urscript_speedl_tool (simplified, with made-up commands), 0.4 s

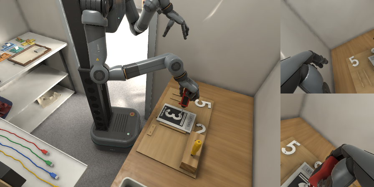R 256 650 632, -3 100 4, 94 4 -34, 36, tips 19 19 123, 26 72 124, 6 71 124, -14 43 56. L 201 451 919, 0 100 0, -99 0 12, 96, tips 17 13 122, 29 -106 123, 6 -107 125, -18 -107 121. Base. Camera 875, 1 71 71, 100 -1 0

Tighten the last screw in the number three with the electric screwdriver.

right: speedl(in_tool([0.005, -0.047, -0.026, 0.00, 0.00, 0.08]), a=5)
right: rq_move(199)
right: set_thumb([-0.003, -0.002, 0.001])
right: set_index([0.000, 0.000, 0.000])
right: set_middle([0.000, 0.000, 0.000])
right: set_ring([0.000, 0.000, 0.000])
left: speedl(in_tool([0.000, 0.000, 0.000, 0.00, 0.00, 0.00]), a=5)
left: rq_move(0)
left: set_thumb([0.000, 0.000, 0.000])
left: set_index([0.000, 0.000, 0.000])
left: set_middle([0.000, 0.000, 0.000])
left: set_ring([0.000, 0.000, 0.000])
set_base([0.000, 0.000, 0.000])
